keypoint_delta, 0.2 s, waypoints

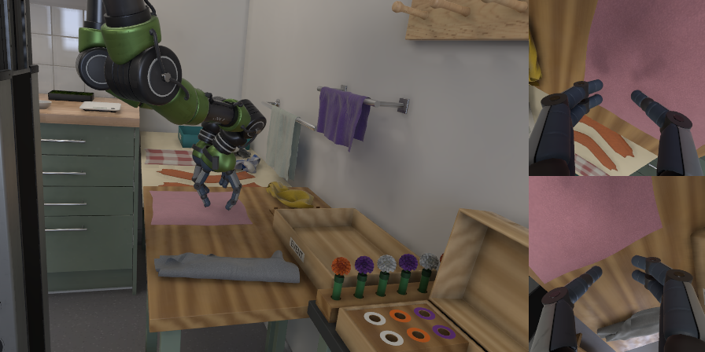R -83 386 1041, 6 100 1, 99 -6 -9, 41, tips 0 -30 146, 12 29 147, -12 29 147. L -113 403 1229, 24 95 20, -81 31 -50, 39, tips 0 29 145, 12 -28 147, -12 -28 147. Camera 455, 3 28 96, 99 -10 0

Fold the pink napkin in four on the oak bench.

R480514516491498488500500510t500500500i500500500m500500500 L478504528476501489494511481t500500500i500499500m500500500
